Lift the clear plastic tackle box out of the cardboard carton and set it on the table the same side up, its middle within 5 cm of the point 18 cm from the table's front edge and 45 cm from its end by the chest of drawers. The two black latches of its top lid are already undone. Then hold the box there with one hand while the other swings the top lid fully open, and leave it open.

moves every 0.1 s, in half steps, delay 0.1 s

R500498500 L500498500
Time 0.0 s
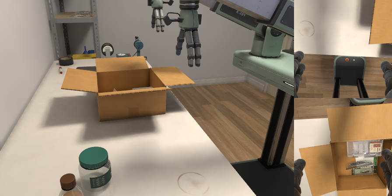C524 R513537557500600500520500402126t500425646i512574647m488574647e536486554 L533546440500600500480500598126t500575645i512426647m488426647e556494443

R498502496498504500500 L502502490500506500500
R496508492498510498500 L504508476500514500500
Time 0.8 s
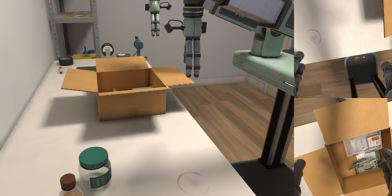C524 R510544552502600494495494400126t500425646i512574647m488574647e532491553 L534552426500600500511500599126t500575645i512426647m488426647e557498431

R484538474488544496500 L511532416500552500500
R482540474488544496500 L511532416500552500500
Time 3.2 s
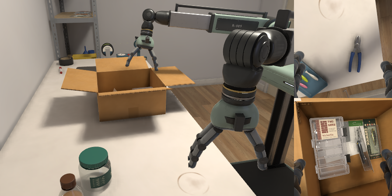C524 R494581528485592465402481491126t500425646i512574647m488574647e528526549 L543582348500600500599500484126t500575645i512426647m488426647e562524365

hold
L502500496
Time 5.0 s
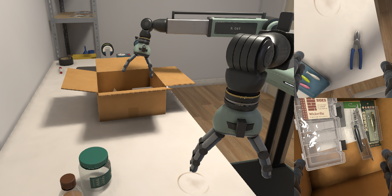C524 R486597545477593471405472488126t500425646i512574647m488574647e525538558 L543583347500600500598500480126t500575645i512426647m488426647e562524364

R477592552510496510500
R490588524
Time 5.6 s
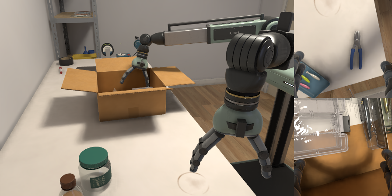C524 R484613548474593474406470485126t500425646i512574647m488574647e524553560 L543583347500600500598500480126t500575645i512426647m488426647e562524364

R482504476
R474500480
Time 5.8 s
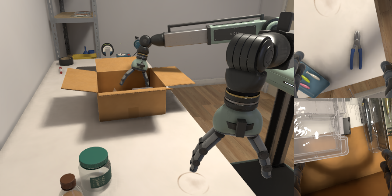C524 R483613546474593474406470485126t500424645i512574647m488574647e523553559 L543583347500600500598500480126t500575645i512426647m488426647e562524364

R470500480
R474498484
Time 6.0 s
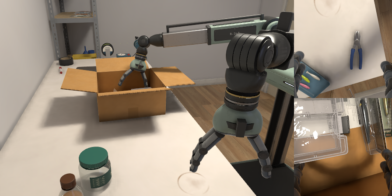C524 R480613545474593474406470485126t500424645i512574647m488574647e521553557 L543583347500600500598500480126t500575645i512426647m488426647e562524364

R478498488
R486496496
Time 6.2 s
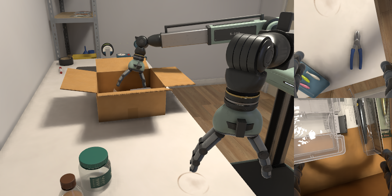C524 R478613544474593474406470485126t500424645i512574647m488574647e519553557 L543583347500600500598500480126t500575645i512426647m488426647e562524364

R490492504t500502501
R494474516
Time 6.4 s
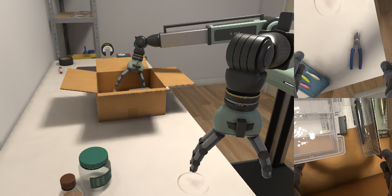C524 R477613544474593474406470485126t500425646i512574647m488574647e518553556 L543583347500600500598500480126t500575645i512426647m488426647e562524364

R494450522
R502428512498500496500t500500499
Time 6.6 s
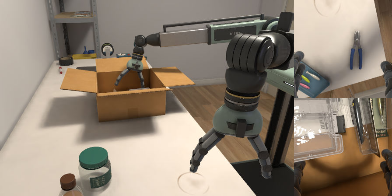C524 R477609545474593474406470485126t500426646i512574647m488574647e517551558 L543583347500600500598500480126t500575645i512426647m488426647e562524364

R514420490496498492500t500499500
R535444449492496484500
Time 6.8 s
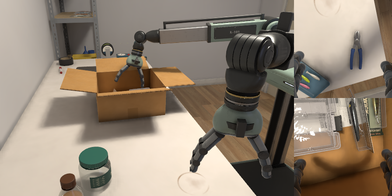C524 R477604545476593473405471485126t500425645i512574647m488574647e517546558 L543583347500600500598500480126t500575645i512426647m488426647e562524364

R555474413490494476500
R568502387488492470500
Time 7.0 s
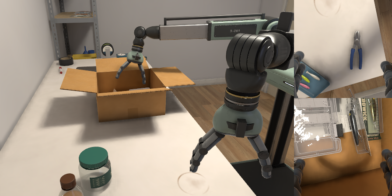C524 R481601540481594471404476485126t500424646i512574647m488574647e518543555 L543583347500600500598500480126t500575645i512426647m488426647e562524364

R572512379486492470500
R564514395488494472500
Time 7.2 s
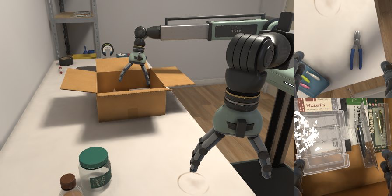C524 R488603528491594466403485483126t500424646i512574647m488574647e518543549 L543583347500600500598500480126t500575645i512426647m488426647e562524364

R551512417490494478500
R531508449494496486500
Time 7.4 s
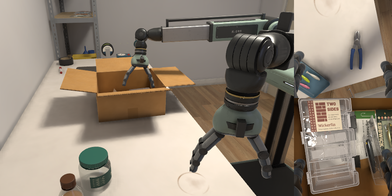C524 R492603523496593464402489482126t500424646i512574647m488574647e519545544 L543583347500600500598500480126t500575645i512426647m488426647e562524364

R518504474
hold
